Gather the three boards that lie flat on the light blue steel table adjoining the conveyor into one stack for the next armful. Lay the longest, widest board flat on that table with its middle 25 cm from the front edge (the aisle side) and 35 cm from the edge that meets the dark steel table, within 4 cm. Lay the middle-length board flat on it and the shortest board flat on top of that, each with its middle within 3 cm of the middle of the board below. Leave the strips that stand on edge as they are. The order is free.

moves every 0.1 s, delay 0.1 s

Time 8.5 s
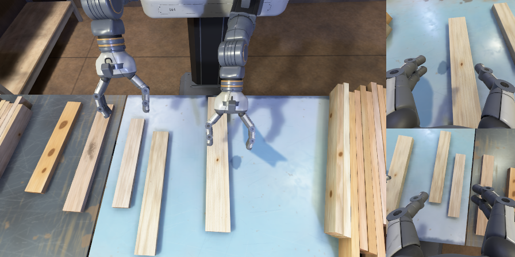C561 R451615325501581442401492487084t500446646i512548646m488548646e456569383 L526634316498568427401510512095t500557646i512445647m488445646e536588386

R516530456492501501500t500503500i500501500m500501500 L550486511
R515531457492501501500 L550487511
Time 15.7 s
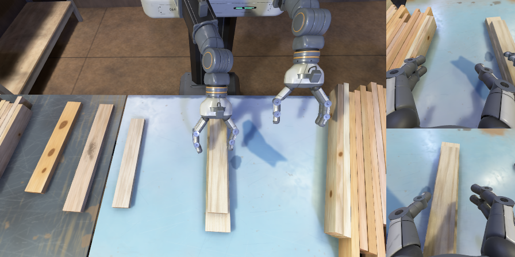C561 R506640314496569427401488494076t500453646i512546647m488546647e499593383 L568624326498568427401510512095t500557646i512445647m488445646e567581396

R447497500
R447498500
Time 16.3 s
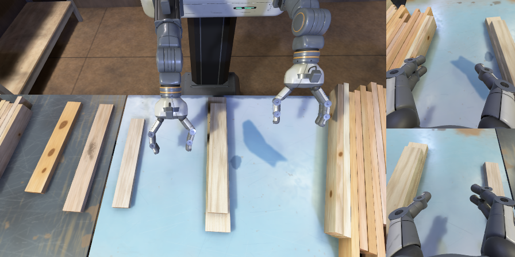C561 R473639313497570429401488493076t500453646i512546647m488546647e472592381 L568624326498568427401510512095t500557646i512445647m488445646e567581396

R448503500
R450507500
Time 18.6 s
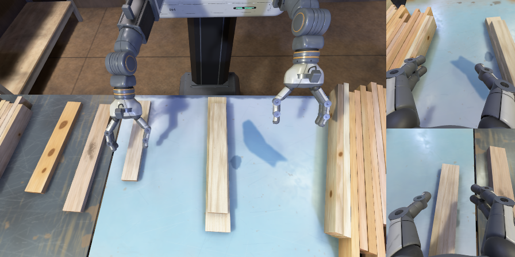C561 R444646323497573431401488491076t500453646i512546647m488546647e452596391 L568624326498568427401510512095t500557646i512445647m488445646e567581396

R504501524
R503501516501500500500
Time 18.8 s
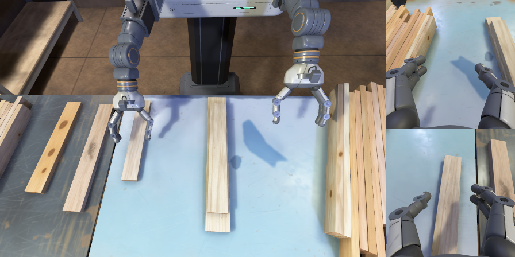C561 R445646329497573432401488491076t500453646i512546647m488546647e453596395 L568623326498568427401510512095t500557646i512445647m488445646e567581396

R502500508
hold
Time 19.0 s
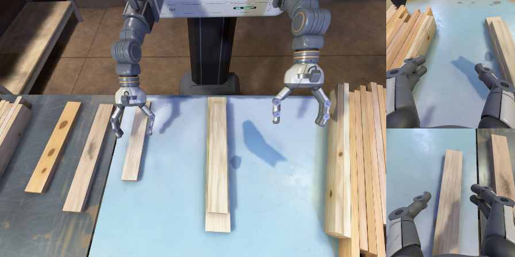C561 R445646332497574432401488491076t500453646i512546647m488546647e453596397 L568623326498568427401510512095t500557646i512445647m488445646e567581396

R500499501
hold
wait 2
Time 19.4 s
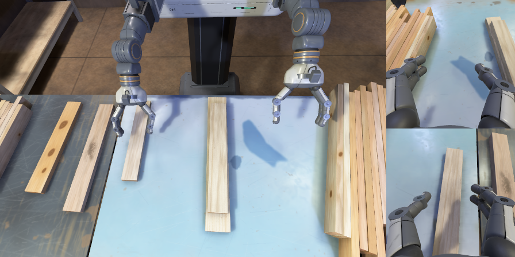C561 R446646332497574432401488491076t500453646i512546647m488546647e453596397 L568623326498568427401510512095t500557646i512445647m488445646e567581396

hold
R500499501
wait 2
R499505499t500508500i500492500m500492500
R499511497t500512500i500489500m500488500
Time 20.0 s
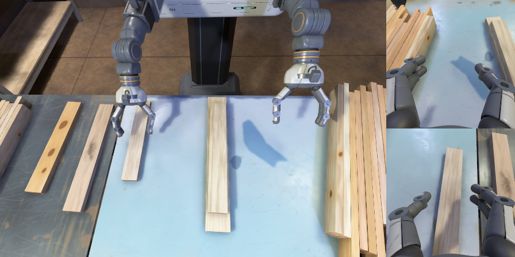C561 R445647332497574432401488491074t500454646i512545647m488545647e453596397 L568623326498568427401510512095t500557646i512445647m488445646e567581396

R499515498t500511500i500488500m500488500
R500514499t500511500i500488500m500488500
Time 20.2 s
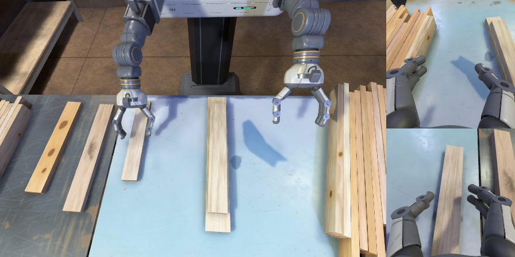C561 R445651331497574432401488491057t500462646i512537647m488537647e453599396 L568624326498568427401510512095t500557646i512445647m488445646e567581396

R500511500t500504499i500497499m500497499
R501507500t500512497i500491498m500491498
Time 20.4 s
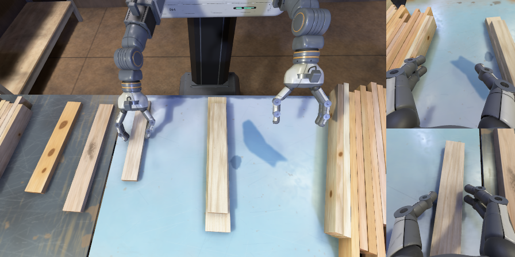C561 R445654331497574432401488491048t500467646i512532647m488532647e453601396 L568623326498568427401510512095t500557646i512445647m488445646e567581396

Rt500502500i500498500m500499500
R500500501t500508498i500493499m500493499
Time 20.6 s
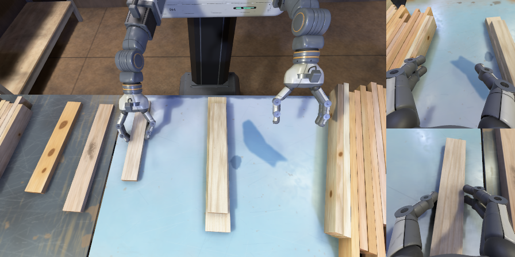C561 R445654331497574432401488491044t500469645i512529646m488532646e453602396 L568623326498568427401510512095t500557646i512445647m488445646e567581396

R500500501501500499500t500514497i500490498m500487498
Rt500516496i500488497m500485497
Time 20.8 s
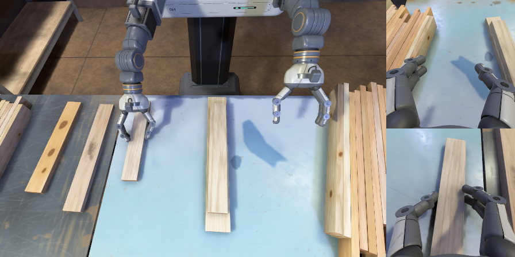C561 R445654331497574433401488491043t500470645i512529646m488531646e453602395 L568623326498568427401510512095t500557646i512445647m488445646e567581396

R500500501
R500498501t500513497i500489498m500487498
R500492501t500512497i500490498m500489498
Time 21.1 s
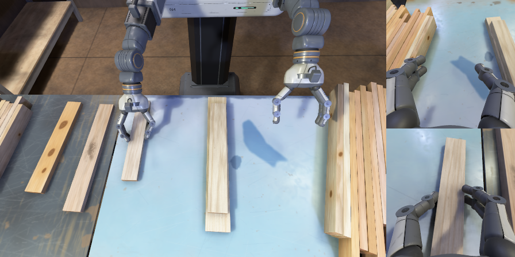C561 R445654331498574433401489491043t500470645i512529646m488531646e453602395 L568624326498568427401510512095t500557646i512445647m488445646e567581396

R500485501t500511497i500491498
R500480501t500510498m500490498 L500498501
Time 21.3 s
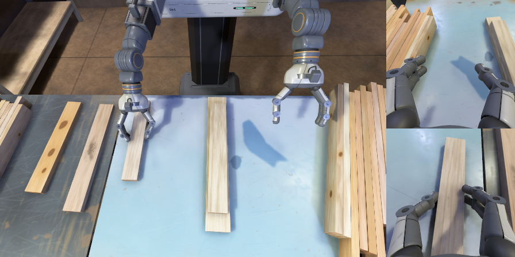C561 R445653331498574433401489491043t500470645i512529646m488531646e453599395 L568624326498568427401510512095t500557646i512445647m488445646e567581396

R500480501i500492498
R500487501t500509498m500491498
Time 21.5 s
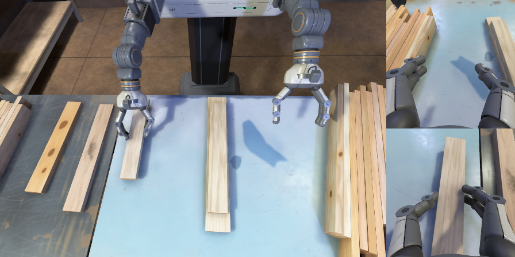C561 R445649331498574433401489491043t500470645i512529646m488531646e453596396 L568623326498568427401510512095t500557646i512445647m488445646e567581396

Ri500493498
Rt500509498
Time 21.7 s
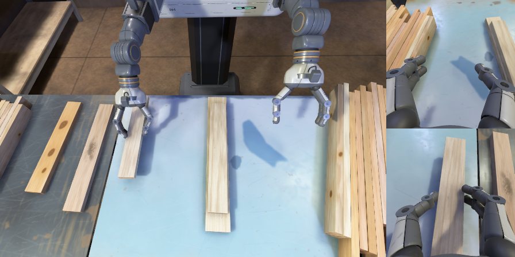C561 R445647331498574433401489491043t500470645i512529646m488531646e453595396 L568623326498568427401510512095t500557646i512445647m488445646e567581396

hold
R502498500i500494499
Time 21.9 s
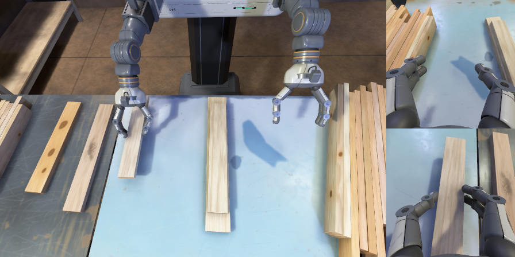C561 R445647331498574433401489491043t500470645i512529646m488531646e453596396 L568623326498568427401510512095t500557646i512445647m488445646e567581396

R507494499
R515490497
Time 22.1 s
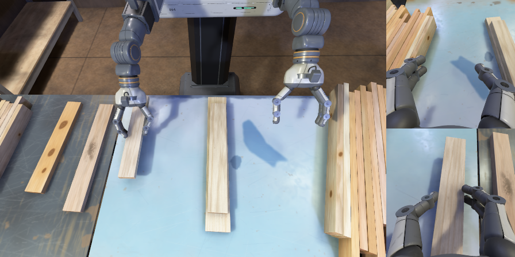C561 R446646331498574433401489491043t500470645i512529646m488531646e453595395 L568623326498568427401510512095t500557646i512445647m488445646e567581396

R527486494
R537483491
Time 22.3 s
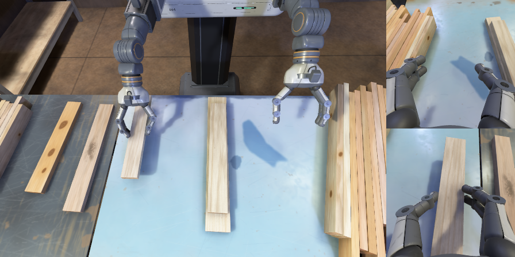C561 R451644330498574433401489491043t500470645i512529646m488531646e457593395 L568623326498568427401510512095t500557646i512445647m488445646e567581396

R545483489
R548485488
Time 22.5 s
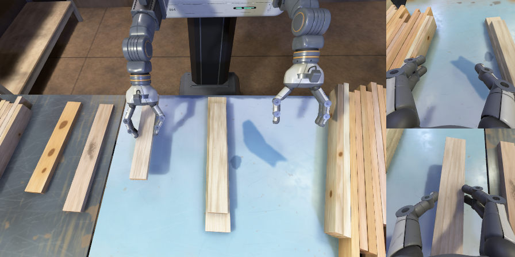C561 R461640327498574433401489491043t500470645i512529646m488531646e465590393 L568623326498568427401510512095t500557646i512445647m488445646e566581396

R550490488
R551494488
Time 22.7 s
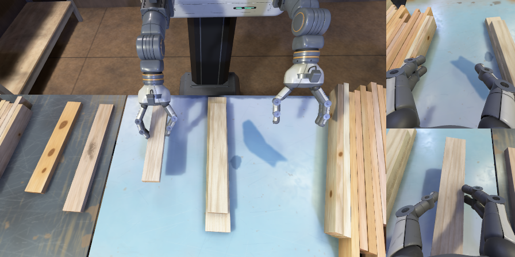C561 R471638325498574433401489491043t500470645i512529646m488531646e473589391 L568623326498568427401510512095t500557646i512445647m488445646e566581396

R551497488499501500500t500508499m500492499
R551498488
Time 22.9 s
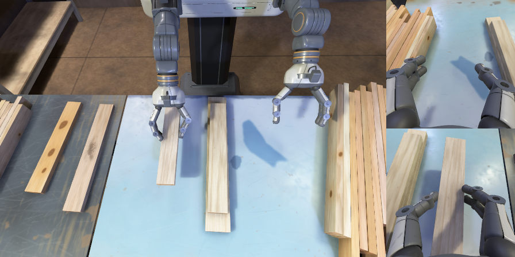C561 R482638322497574433401489492043t500470645i512529646m488531646e482589388 L568623326498568427401510512095t500557646i512445647m488445646e566581396

R551498488
R550499488t500508498
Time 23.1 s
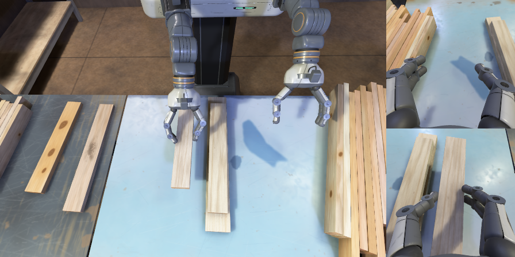C561 R493638320496574433401488492043t500469646i512529646m488531647e491589385 L568623326498568427401510512095t500557646i512445647m488445646e566581396

R549501488t500507498i500495499
R545504489m500493498
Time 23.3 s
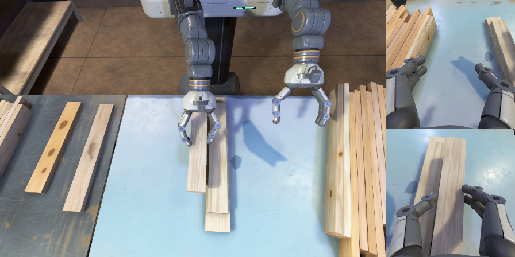C561 R503638317497574433401488492043t500469646i512529646m488531647e499589383 L568623326498568427401510512095t500557646i512445647m488445646e566581396

R533510492t500506499
R520515496
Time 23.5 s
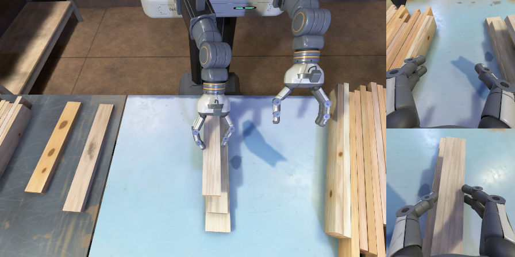C561 R511640315496574433401488492043t500469645i512529646m488531646e506591380 L568623326498568427401510512095t500557646i512445647m488445646e566581396

R509515499500500499500t500507499
R503511501t500508498m500493499
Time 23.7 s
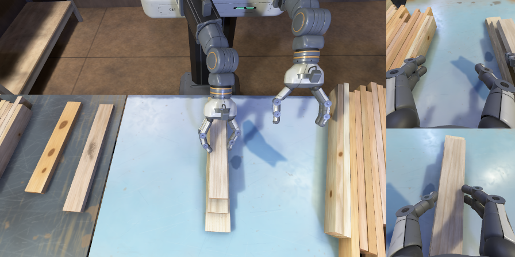C561 R513644315497574433401489493044t500469646i512528646m488531646e508594379 L568623326498568427401510512095t500557646i512445647m488445646e566581396

R500506501
R500501501500500500500
